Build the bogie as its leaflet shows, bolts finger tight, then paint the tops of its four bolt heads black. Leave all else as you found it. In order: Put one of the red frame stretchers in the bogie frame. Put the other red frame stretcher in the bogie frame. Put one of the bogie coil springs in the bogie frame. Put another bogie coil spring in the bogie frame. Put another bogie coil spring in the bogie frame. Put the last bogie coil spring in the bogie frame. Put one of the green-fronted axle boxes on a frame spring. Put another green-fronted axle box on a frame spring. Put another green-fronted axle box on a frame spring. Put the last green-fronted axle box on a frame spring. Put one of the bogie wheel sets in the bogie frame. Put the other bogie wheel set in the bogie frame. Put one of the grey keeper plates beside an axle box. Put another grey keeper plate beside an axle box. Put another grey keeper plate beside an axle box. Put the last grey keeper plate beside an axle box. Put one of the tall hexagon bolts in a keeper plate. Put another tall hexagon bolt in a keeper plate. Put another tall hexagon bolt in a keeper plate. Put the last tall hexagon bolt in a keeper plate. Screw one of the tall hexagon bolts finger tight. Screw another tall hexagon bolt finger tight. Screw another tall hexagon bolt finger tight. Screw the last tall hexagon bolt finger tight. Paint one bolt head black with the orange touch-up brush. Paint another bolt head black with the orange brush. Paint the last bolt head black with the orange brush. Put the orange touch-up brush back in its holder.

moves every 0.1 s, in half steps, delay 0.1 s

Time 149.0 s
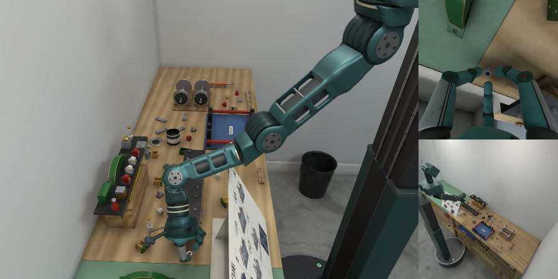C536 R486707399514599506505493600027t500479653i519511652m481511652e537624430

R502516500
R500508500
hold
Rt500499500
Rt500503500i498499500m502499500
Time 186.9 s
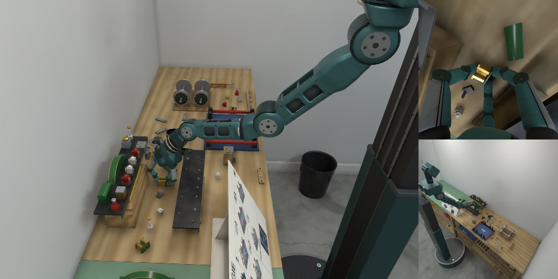C536 R462709478490599502600510502030t500466653i513508653m483510653e546633461

Rm502499499
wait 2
Rt500504499i497498498m503498499
hold
Rt500505498i495497498m505497498
Rt500506498i495497498
Rt500507498i495497498m505497498
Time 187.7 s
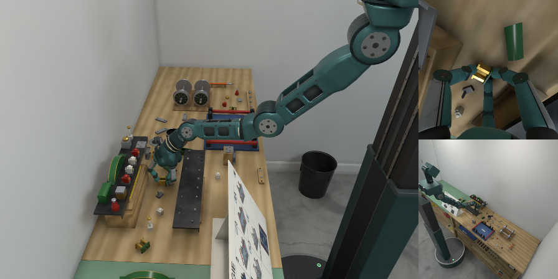C536 R462709478490599502600510502024t500468652i512507652m487507651e546633461

R500498500i496497498m503498499
R502492500t500506498i495497497m504498498
R502486500
R502482500
R502478500
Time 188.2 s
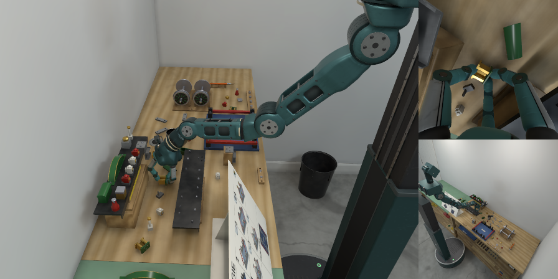C536 R462708478490599502600510502022t500468652i511506651m489506650e547634461

R504454498t500507498
R508428498t500508498i494497497m504497498
R512414503500498500500i493496496m505497497
R523416513500498500500t500509497i493496496m506497497
R541422532500498500500
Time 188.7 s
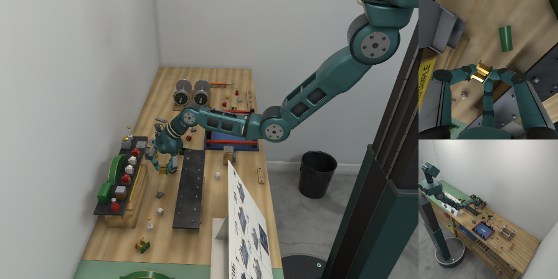C536 R464693478490599502599510502020t500467653i510506650m490506650e551637460

R566434551500496500500i493496497
R585456566
R595476572500496498500
R599490574
R597496574502498500500
